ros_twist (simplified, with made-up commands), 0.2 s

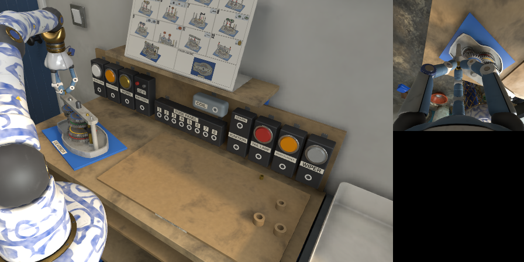R 484 459 167, 0 1 -100, -12 -99 -1, 8, tips 0 -12 146, 11 6 145, -10 5 146. Base. Camera -125 -476 685, 72 42 -55, 54 -84 7

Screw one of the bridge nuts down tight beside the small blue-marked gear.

twist: {linear: {x: -0.002, y: -0.003, z: -0.001}, angular: {x: -0.02, y: 0.03, z: -0.59}}
gripper: {position: 0.000}
thumb: {thumb_x: 0.000, thumb_y: 0.000, thumb_z: 0.000}
index: {index_x: 0.000, index_y: 0.000, index_z: 0.000}
middle: {middle_x: 0.000, middle_y: 0.000, middle_z: 0.000}
cmd_vel: {linear: {x: 0.000, y: 0.000}, angular: {z: 0.00}}
